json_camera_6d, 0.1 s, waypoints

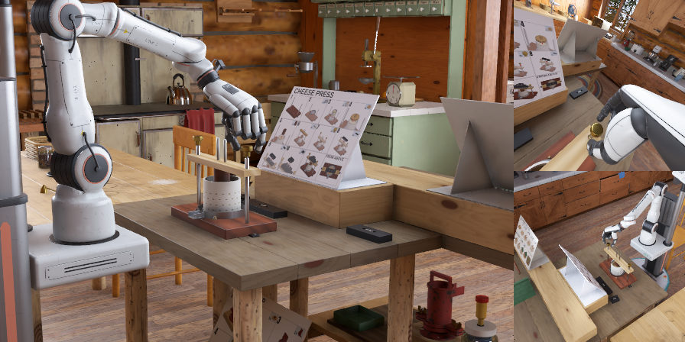R -28 -70 2093, 12 93 34, 84 8 -54, 29, tips 21 32 176, 22 101 178, 9 62 102, -14 58 92, -31 56 82. Base. Camera 567, 0 -98 -18
{"arm": {"position": [-0.028, -0.070, 2.093], "rotation": [0.532, -0.351, 0.771, 0.838, 0.084, -0.540], "gripper": 0.029, "thumb": [0.021, 0.032, 0.176], "index": [0.022, 0.101, 0.178], "middle": [0.009, 0.062, 0.102], "ring": [-0.014, 0.058, 0.092], "little": [-0.031, 0.056, 0.082]}, "base": [0.000, 0.000, 0.000]}

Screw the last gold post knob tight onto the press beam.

{"arm": {"position": [-0.027, -0.070, 2.094], "rotation": [0.537, -0.250, 0.806, 0.841, 0.091, -0.533], "gripper": 0.028, "thumb": [0.021, 0.032, 0.177], "index": [0.021, 0.101, 0.178], "middle": [0.009, 0.062, 0.104], "ring": [-0.014, 0.057, 0.093], "little": [-0.030, 0.056, 0.083]}, "base": [0.001, 0.000, 0.000]}
